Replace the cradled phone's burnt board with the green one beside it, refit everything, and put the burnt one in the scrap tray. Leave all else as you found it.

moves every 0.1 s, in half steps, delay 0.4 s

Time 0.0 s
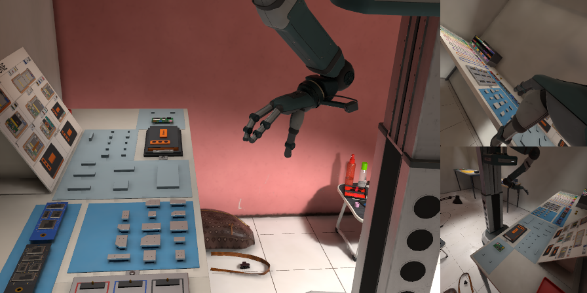C522 R531594482463588471425453453096t515488623i521606624m504606625e518498478

hold
B500500502
B500500507
B499500514
B499500522
B499500529
B499500536
B499500542
B498500548
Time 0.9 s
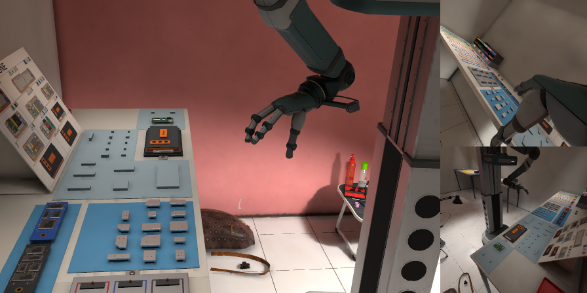C522 R533594479464588470427453451096t515488623i521606624m504606625e520498475

R502500499 B498500554
B498500560
B498500565
B498500570
B497500573
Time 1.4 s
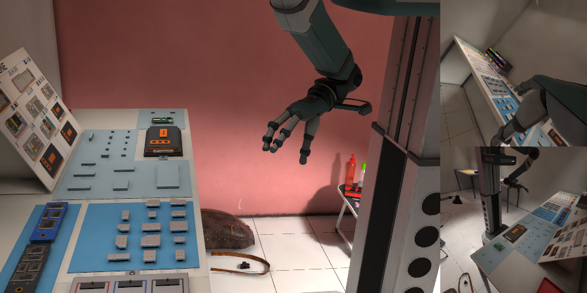C522 R542594469469588464436453440096t515488623i521606624m504606625e530498463

B497500577
B497500580
B497500583
B497500584
B497500586
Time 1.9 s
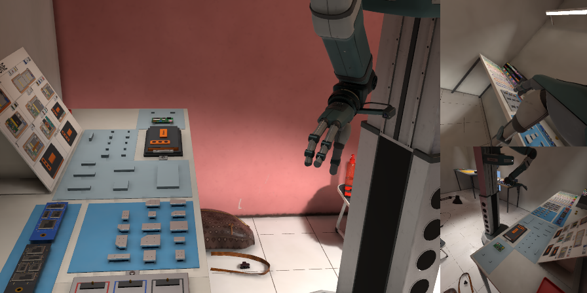C522 R559594455479588458453453425096t515488623i521606624m504606625e550498447

B497500588
B497500587
B497500587
B497500586
B497500584
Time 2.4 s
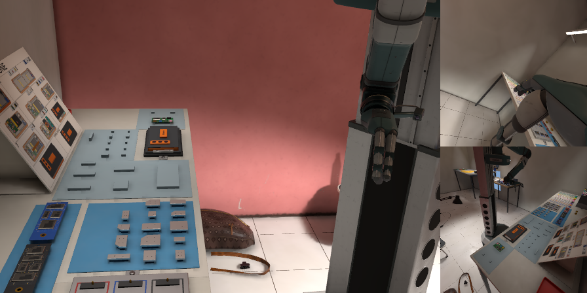C522 R584594446493588453479453414096t515488623i521606624m504606625e578498434

B497500582
B497500579
B497500576
B498500572
B498500567
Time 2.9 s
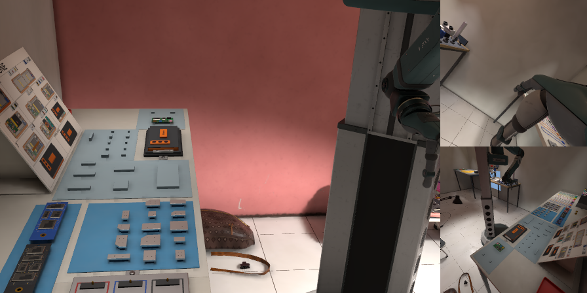C522 R611594444508588454506453412096t515488623i521606624m504606625e608498431

B498500562
B497500556
B498500551
B498500545
B499500538
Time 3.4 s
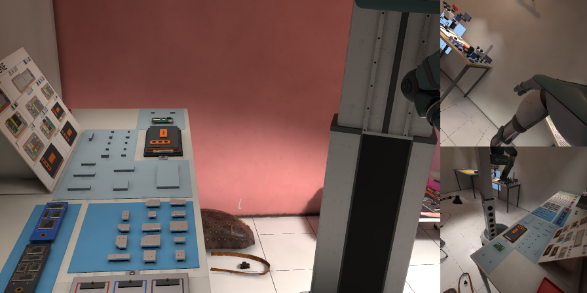C522 R632594449520588457528453416096t515488623i521606624m504606625e633498436

B499500531
B499500525
B499500518
B499500511
R499500498 B498500504
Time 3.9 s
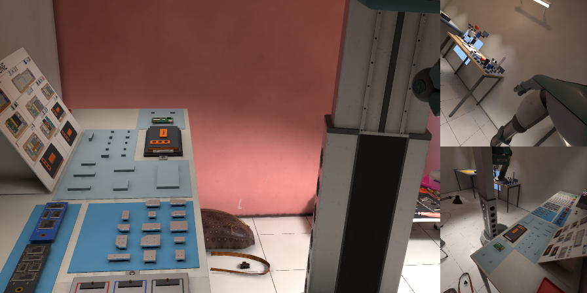C522 R645594455526588461541453422096t515488623i521606624m504606625e647498442

B490500500
B477500499
B463500501
B451500502
B443500502
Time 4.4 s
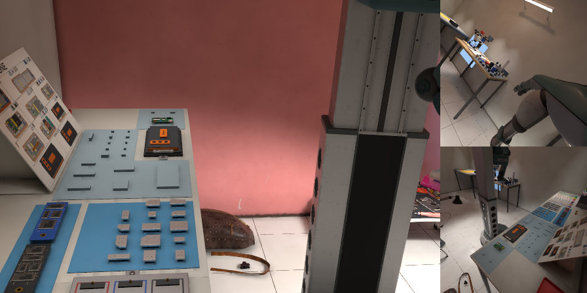C522 R647594457527588462544453423096t515488623i521606624m504606625e650498445

B438500502
B438500502
B441500502
B448500501
R499500498 B459500501
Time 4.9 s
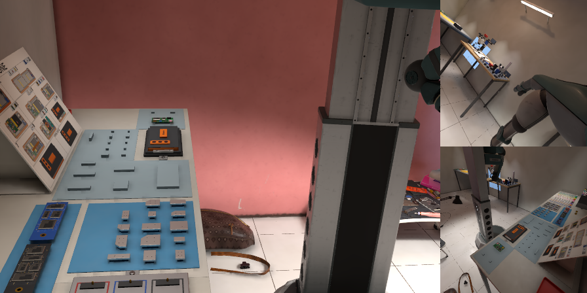C522 R649594483527588462544453423096t515488623i521606624m504606625e652498471

B472500501
B487500500
hold
hold
hold
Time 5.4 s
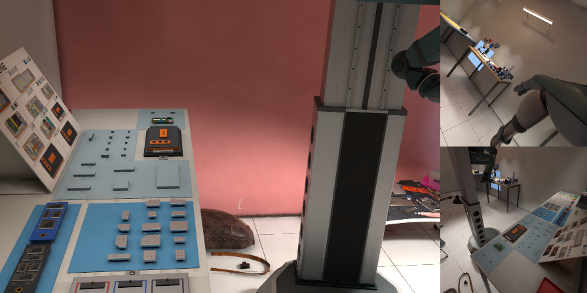C522 R651594509528588461544453424096t515488623i521606624m504606625e654498496

hold
hold
hold
hold
hold
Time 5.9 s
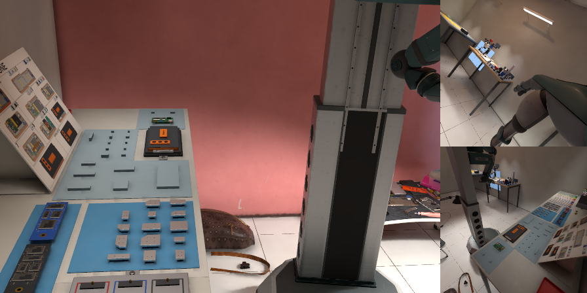C522 R651594509528588462544453424096t515488623i521606624m504606625e654498496

hold
R500502500
R500510500e500510500
R500524500e500524500
R500536500e500538500
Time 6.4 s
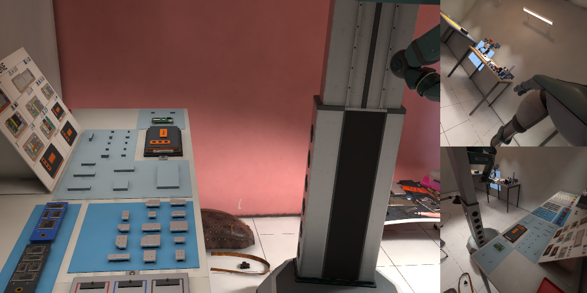C522 R651594509528588462544453424096t515488623i521606624m504606625e654498496

R500548500e500546500
R500554500e498552501
R500548500e498548501
R500542500e500542500
R500540500e500540500
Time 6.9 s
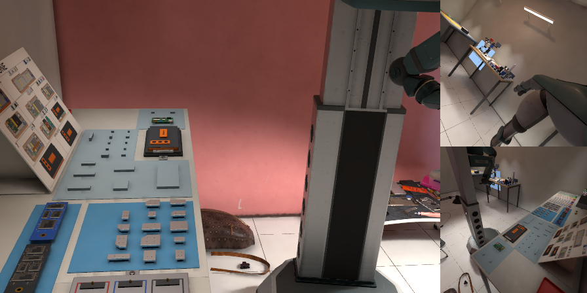C522 R651602509528588462544453424096t515488623i521606624m504606625e654505496

R500542500e500542500
R498544501e500544500
R498542501e500542500
R500536500e500538500
R500538500e500538500
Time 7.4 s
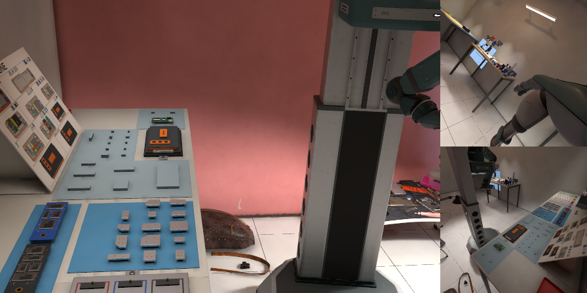C522 R651614509528588462544453424096t515488623i521606624m504606625e654517497

R500536500e500538500
R500534500e502536499
R500528500e501530497
R500516500
hold
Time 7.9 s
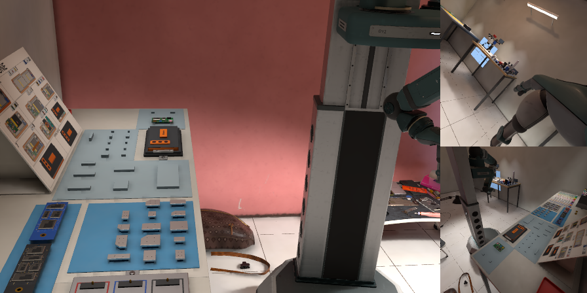C522 R651624509528588462544453424096t515488623i521606624m504606625e654528497

hold
hold
hold
Rm500498500
Ri498500500m500481499
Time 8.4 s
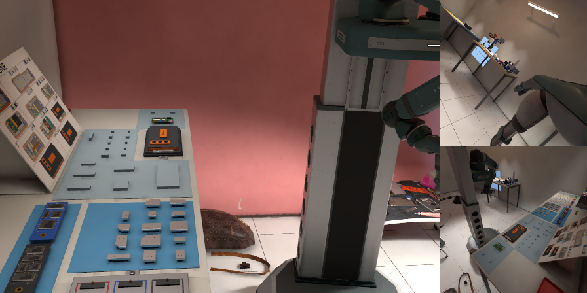C522 R651628509528588462544453424096t515488623i521606624m504606625e654532496

Ri496500500m500456485
Ri495500500m501445462
Rm502459456
Ri498500500m502482469
Rm501496487
Rm500499494
Rt500501500i499499500m500500495
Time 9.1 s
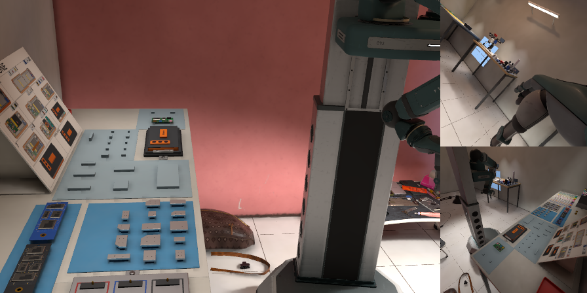C522 R651628509528588462544453424076t515488623i517605624m505553600e654532496

R492498493500504500500t500511501i499489501
R482494483503510501500t500514501
R464490470505518504500t500514499i500486496
R443484453507528505500t500511493i500487489
R431478442509534504500t500513485i501486483
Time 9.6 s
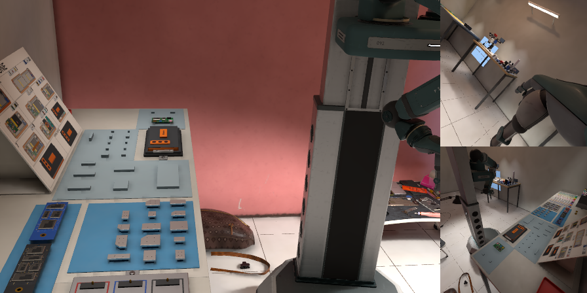C522 R651628509527588462544453423070t515489623i515604624m506544575e653532496

R421476436511538503500t500510485i501489487
R414474437512538505500t501511489i502490493
R409474439512538505500t501505497i500501501
R407476443511536503500t501507497i501496498m500500498
R403476449511534503500t500504499i500495500m500499500
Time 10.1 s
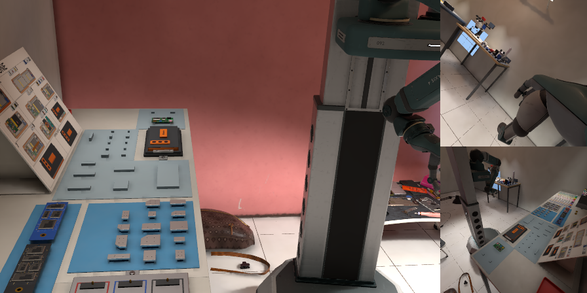C522 R638624498516591462527459413034t516512614i516579611m506544574e635519485

R400476456511534503500t500503499i501494499m500500501
R395476460512534501500m500500501
R395476467512532501500t500501500i500499500
R391478474512532501500t501502500
R389478482511532499500t501506498i501493497m500500498
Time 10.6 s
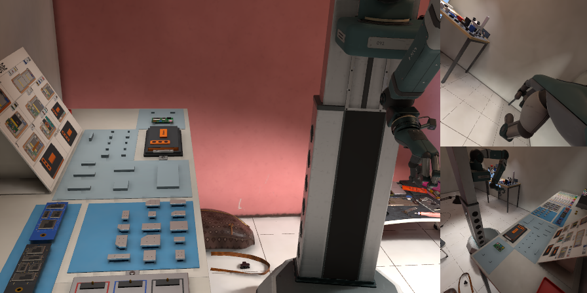C522 R614618483502595469498469405020t516522606i517571608m506543574e607498482

R388480489511532499500t500500499i500499500m501500500
R388480498510530497500t500499500i500502500m500500501
R388482507508530498500t500498501m500500501
R386484515508530498500
R384486521508530498500
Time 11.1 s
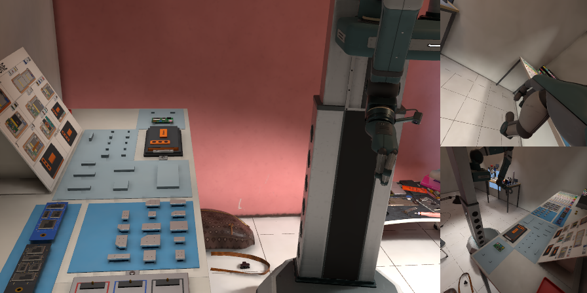C522 R586612476495598480469479407014t517526606i518566606m506544573e584481491

R386488529507530496500
R390488536507530496500
R392490544507528496500
R393492550507528496500
R397494554505528497500
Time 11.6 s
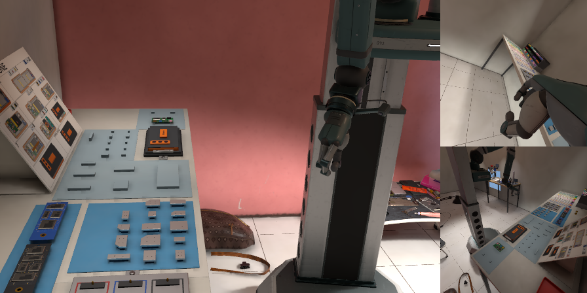C522 R557608479494599489444487418017t517524606i517570607m506543574e567471505

R398494560505528497500
R401496566505528497500
R405496573504528498500
R410498577504526498500
R414500582504526498500
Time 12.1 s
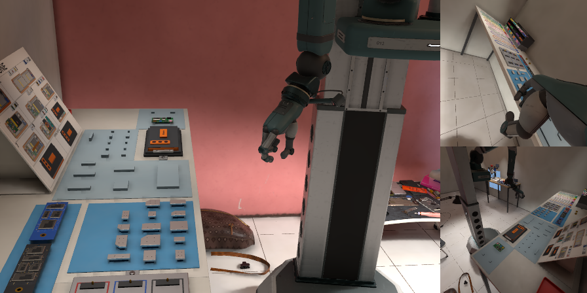C522 R533606489496600495426494433017t517524606i517570607m506543574e557468517

R420500588503526496500
R424500592501528497500
R429502596502526499500
R435504600502526499500
R439502602502526499500
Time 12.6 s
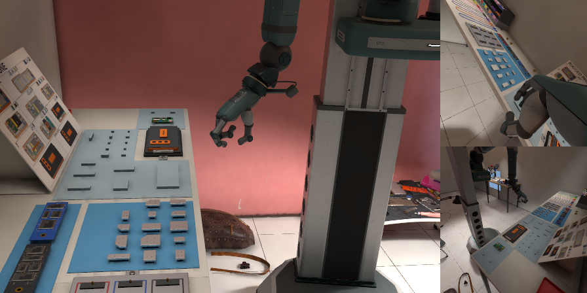C522 R507606510499600499411498455017t517524606i517570607m506543574e545467535

R442502605500526500500
R448504607501524502500
R451506608501524502500
R453506608500524500500
R453506608500524500500
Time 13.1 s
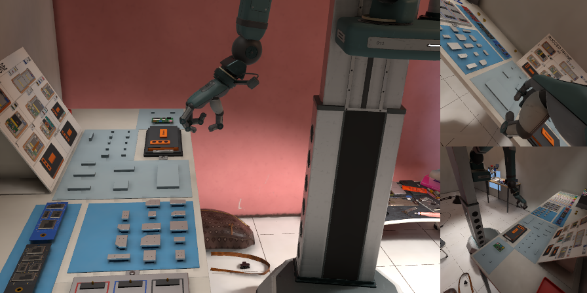C522 R490606534501600500403501478017t517524606i517570607m506543574e538469552

R454506606501522502500
R457504602501520502500
R467502583502516499500
R477502560502510499500
R486502534501506502500
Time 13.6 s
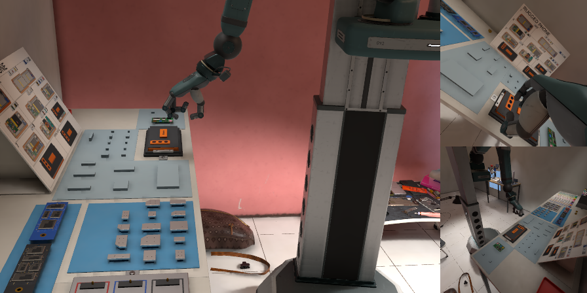C522 R477608561500600499400500500017t517524606i517570607m506543574e534473567

R494500514
hold
hold
hold
hold
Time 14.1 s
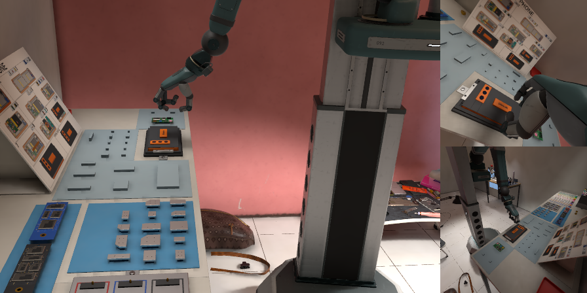C522 R470609577500600500401500510017t517524606i517570607m506543574e533475574

hold
R500500500
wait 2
R497508499502496499500
R492518497506492499500
R485532497510486502500
R478544496514480501500
R474554493517476502500
R474556493517476502500
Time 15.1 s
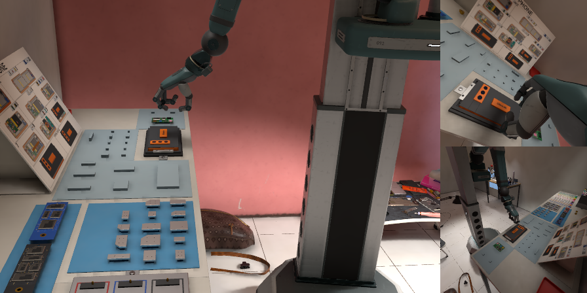C522 R469610577500600501400500509017t517524606i517570607m506543574e533477574

R479550495514480501500
R486542496510486502500
R495530498
R497520499
R500510500
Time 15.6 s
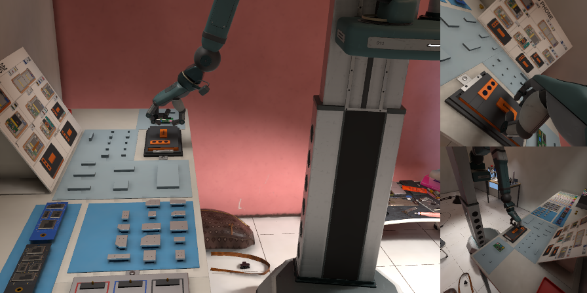C522 R463622577498599514401499490017t517524606i517570607m506543574e528490573

hold
Ri500500501
hold
Rt500505500i500496501
hold
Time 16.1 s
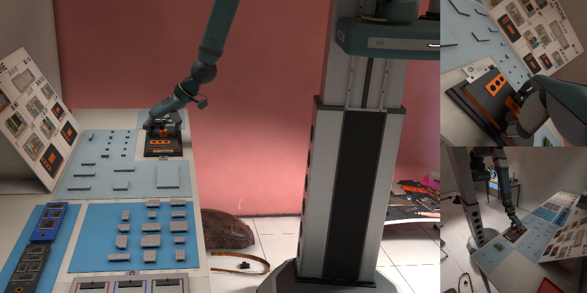C522 R462628576496598517401499485017t517524606i517569607m506543574e526495573

Ri500495500
Ri500495500
Rt500497500i501495500
Ri501495500
Rt500499500i500500501
Rt501510497i501493497m500500498
Rt502519492i503485491m500500497
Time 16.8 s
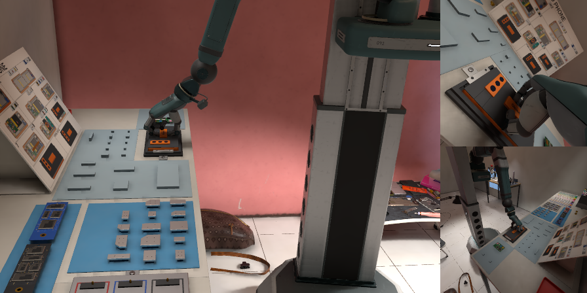C522 R462628576496598517401498485010t517529606i518564607m506543574e526495573

Rt503523488i505480486m500500497
Rm500500497
Rt502523488i503478486m500500497
Rm500500497
Rt503523487m500500497
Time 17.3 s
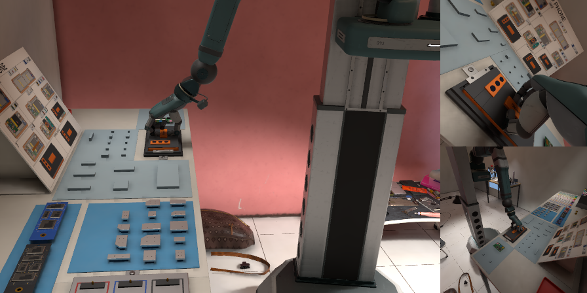C522 R462628577496599517401499486009t518529606i520562607m506543572e526495573

hold
R500502500m500500497
R500498500
R500494500m500500497
R499490498t502521488i504478486m500501498
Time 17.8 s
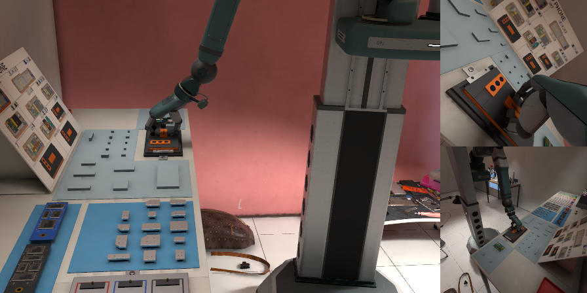C522 R462628576496599517401499486008t517530607i518563608m506544567e527495573

R499486498t502518490i503482489m500501498
R500482500t502515491i503484490m500501498
R501486502
R500486500t500511494i502488493m500501499
R500484500i502489494
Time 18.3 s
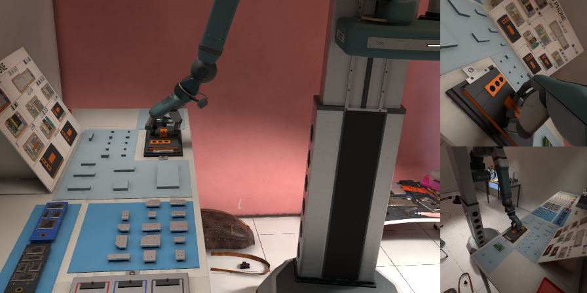C522 R462626576496599517401499485008t518530607i518562608m506544563e527493573

hold
R500496500m500500501
hold
hold
R502490487500496500500
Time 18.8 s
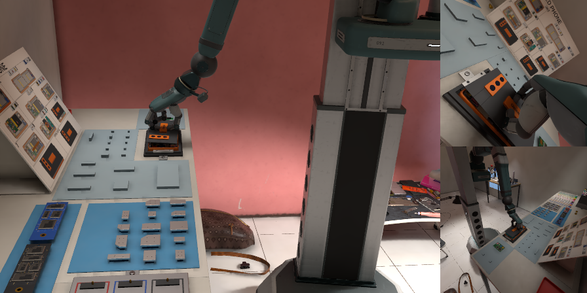C522 R462623576496599517401499485009t518530607i518562608m506546562e528490573

R506482469500494500500
R511484440500488500500
R514492416500484500500
R516496401500480500500
R517498396500478500500
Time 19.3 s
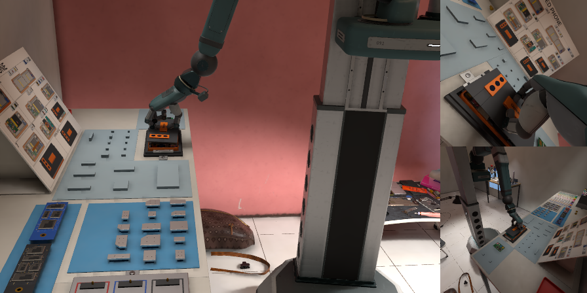C522 R462621573496598517401499483009t518530607i518562608m506545563e528488571

R519500395500478500500
R518500393500478500500
R518500393500478500500
R518502393500480500500
R518512398499480498500t500512493i503487493
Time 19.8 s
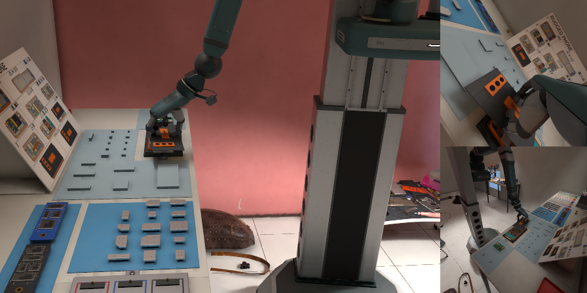C522 R467620549493598517406499466009t518530607i518562608m506545563e529486558

R517524407500482500500
R511540435500488500500t500511494i502488494
R508550464500494500500
R503542485t501513493i502486492
R502526495
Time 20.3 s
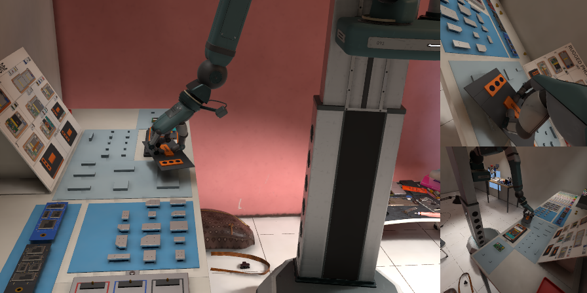C522 R471622523490598516414499449009t518530607i519562608m506545563e531489543

R501510497t500510494i501488493
R502502499500500500500i499489494
Rt501510494
Rt502511494i502487493
Rt502510495i502489494
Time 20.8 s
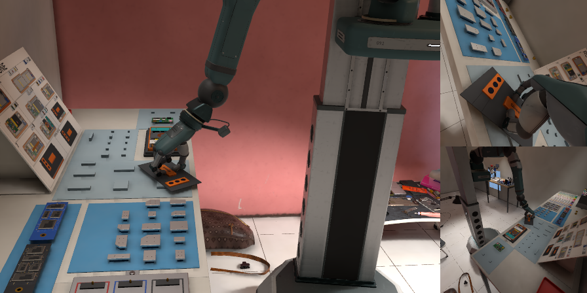C522 R472631519490598515415499447009t517530607i520562608m506545563e530497540

Rt501503498i501496498
R498502501t500499500i500501500
Rt500497500i500503500
Rt499494501i499505500
Rt500494500i499507500m500499505
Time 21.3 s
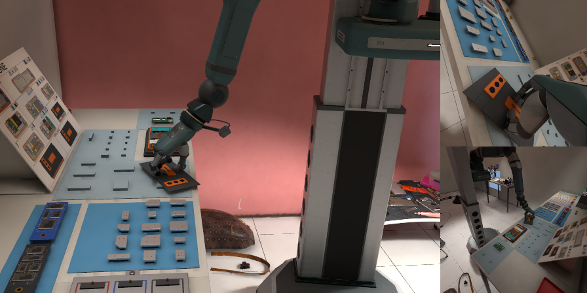C522 R472631519490598515415499447009t516530607i518563608m506545563e530497540

Ri499507500m500498507
Rt501497499m500498507
R501498502t501500499m500500506
R504492503m500500505
R511484503498502501500t501502500i500499500
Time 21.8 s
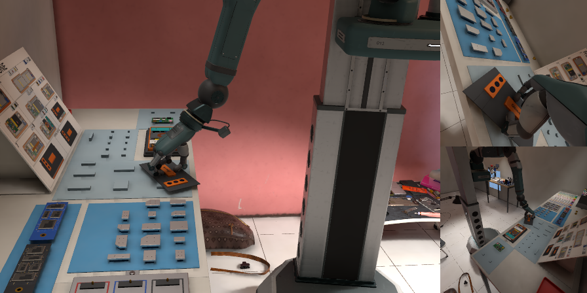C522 R472631519490598515415499447018t516524607i517569607m506544567e530497540

R527478508497504499500t500501500i500498500
R548472513495508496500
R564466518493510495500
R577460521491512496500
R583456524491512496500
